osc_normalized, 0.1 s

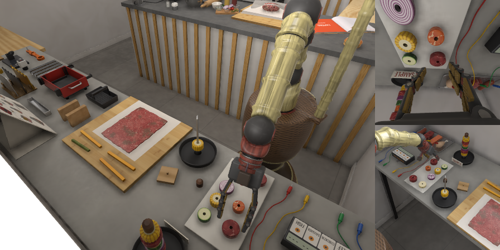R 738 312 79, 49 22 -84, -41 91 0, 66. Base. Camera 1024 493 759, -43 -59 -68, -78 62 -4

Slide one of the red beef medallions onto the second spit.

[0.007, 0.007, -0.050, -0.009, 0.005, 0.007, 0.00, 0.000, 0.000, 0.000]
